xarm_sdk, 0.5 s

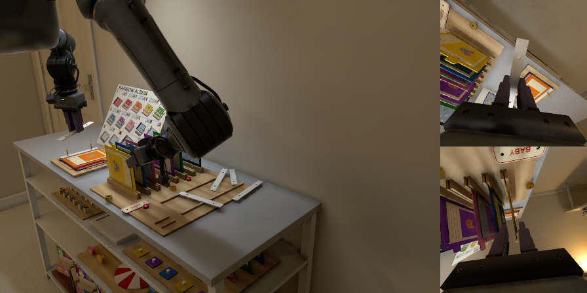R 359 -83 141, 32 81 -50, -93 37 0, 24. L 407 172 213, 10 0 -99, 0 100 0, 19. Base. Camera -504 -688 555, 88 33 -34, 34 -94 -1
right.set_servo_cartesian([358.9, -82.6, 141.2, -179.8, 60.3, -111.5])
right.set_gripper_position(216)
left.set_servo_cartesian([406.9, 172.2, 212.7, 179.8, 5.9, -179.8])
left.set_gripper_position(174)
base.move(0.0, 0.0, 0.0)

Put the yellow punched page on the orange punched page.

right.set_servo_cartesian([371.5, -56.3, 125.2, -179.7, 60.3, -111.5])
left.set_servo_cartesian([406.8, 172.2, 212.7, 179.8, 5.9, -179.8])
left.set_gripper_position(147)
